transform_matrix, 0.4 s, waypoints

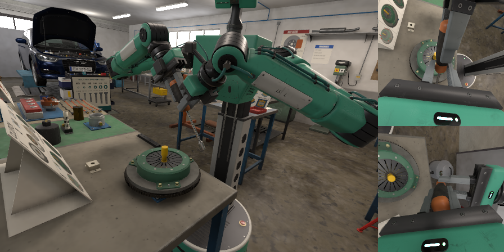R 525 108 345, -1 60 -80, -3 80 60, 29. L 526 136 318, -17 -67 -72, -99 12 11, 27. Base. Camera 948 489 445, -74 -59 -33, -64 76 9
right matrix: -1.000 -0.029 -0.008 0.525 -0.027 0.797 0.604 0.108 -0.011 0.604 -0.797 0.345; gripper: 0.029
left matrix: -0.014 -0.986 -0.165 0.526 -0.731 0.123 -0.671 0.136 0.682 0.111 -0.722 0.318; gripper: 0.027
base: 0.000 0.000 0.000

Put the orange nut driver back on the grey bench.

right matrix: -1.000 -0.020 0.005 0.527 -0.012 0.797 0.604 0.107 -0.016 0.604 -0.797 0.345; gripper: 0.050
left matrix: -0.022 -0.985 -0.174 0.524 -0.732 0.134 -0.668 0.136 0.681 0.112 -0.724 0.319; gripper: 0.000
base: 0.000 0.000 0.001
